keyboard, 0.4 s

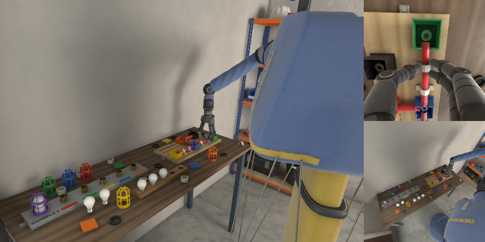R 220 687 1689, 3 100 0, 74 -2 -68, 18, tips 0 -20 176, 15 21 178, -15 20 178. Base. Camera 744, 2 32 95, 100 -5 0

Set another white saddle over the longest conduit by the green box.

> f4 s1 x15
